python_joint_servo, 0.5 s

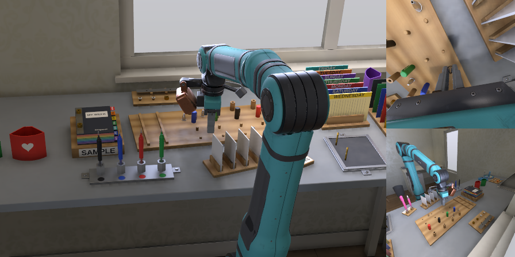R joints -25 -15 126 0 69 -74, 439 177 48, 0 0 -100, -99 -16 0, 10. Camera -1189 -23 1047, 84 13 -52, 17 -98 3
arm.servo_j([-0.440, -0.267, 2.201, -0.002, 1.204, -1.287])
arm.gripper.move(0.010)

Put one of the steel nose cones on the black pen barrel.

arm.servo_j([-0.702, -0.324, 2.107, 0.003, 1.360, -1.344])
arm.gripper.move(0.000)
